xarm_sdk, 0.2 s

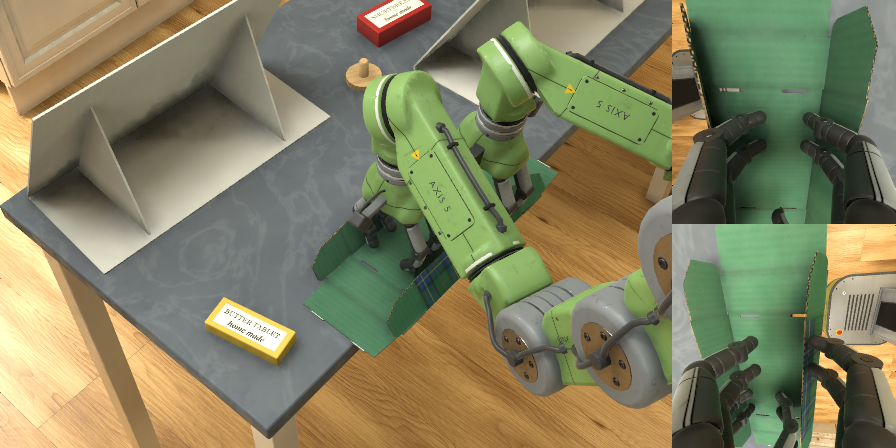R 446 -68 45, 11 0 -99, -99 2 -11, 55, tips 19 -36 146, 18 35 146, -18 35 146, -18 -36 146. L 490 46 16, 0 0 -100, 100 -2 0, 40, tips 18 28 147, 18 -28 146, -18 -28 146, -18 28 146. Base. Camera 32 656 1008, 43 -46 -78, -75 -66 -3
right.set_servo_cartesian([446.0, -68.0, 45.5, -173.8, 0.2, -91.2])
right.set_gripper_position(371)
right.move_thumb(18.8, -36.1, 146.3)
right.move_index(18.4, 34.9, 146.1)
right.move_middle(-18.4, 35.0, 146.3)
right.move_ring(-18.4, -36.5, 146.4)
left.set_servo_cartesian([490.4, 45.7, 16.5, -180.0, 0.2, 88.6])
left.set_gripper_position(268)
left.move_thumb(18.4, 28.1, 146.6)
left.move_index(18.4, -27.7, 146.3)
left.move_middle(-18.4, -28.0, 146.5)
left.move_ring(-18.4, 28.0, 146.3)
base.move(0.0, 0.0, 0.0)

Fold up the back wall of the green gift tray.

right.set_servo_cartesian([432.8, -68.2, 51.1, -173.6, 0.0, -90.2])
right.set_gripper_position(352)
right.move_thumb(18.7, -36.7, 147.0)
right.move_index(18.4, 31.7, 146.2)
right.move_middle(-18.4, 31.8, 145.9)
right.move_ring(-18.4, -37.0, 146.4)
left.set_servo_cartesian([487.7, 46.5, 6.2, -180.0, 0.0, 88.7])
left.set_gripper_position(295)
left.move_thumb(18.4, 28.3, 146.6)
left.move_index(18.4, -31.4, 147.6)
left.move_middle(-18.4, -28.6, 147.6)
left.move_ring(-18.4, 31.3, 148.4)
base.move(0.0, 0.1, 0.0)
